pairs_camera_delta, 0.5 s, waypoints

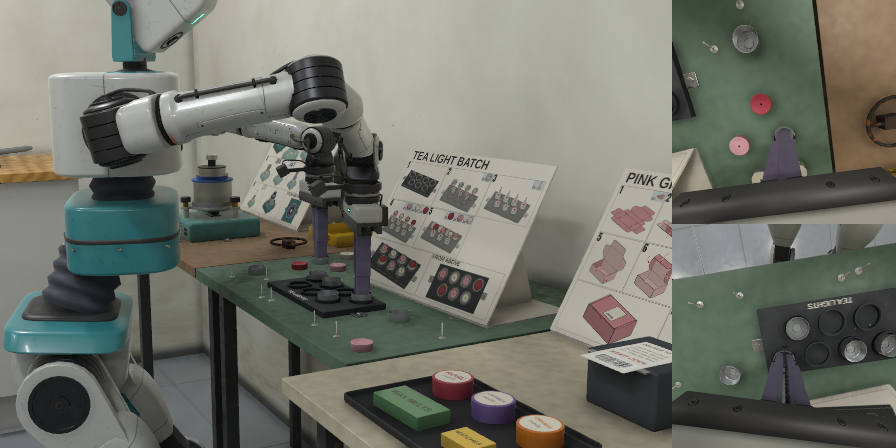R 48 123 1651, 0 98 18, -17 -17 97, 5. L -35 70 2021, 1 98 18, -42 -16 89, 0. Base. Camera 1242, -1 -98 -18

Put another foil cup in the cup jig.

R: position x=+1 y=-18 z=-4 grip=-4 | L: position x=+0 y=-18 z=-11 grip=+10 | base forward=+0 left=+0 turn_left=+0.0
